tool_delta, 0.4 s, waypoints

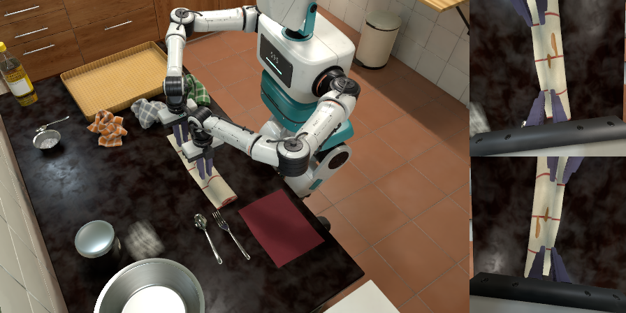R -191 1069 972, 0 100 0, -85 0 -52, 15. L -99 1070 823, 0 100 -1, 85 1 53, 16. Base. Camera 1897, 0 77 64, 100 0 0

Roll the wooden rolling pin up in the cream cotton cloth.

R501472500 L500527500499501500500 B500500500
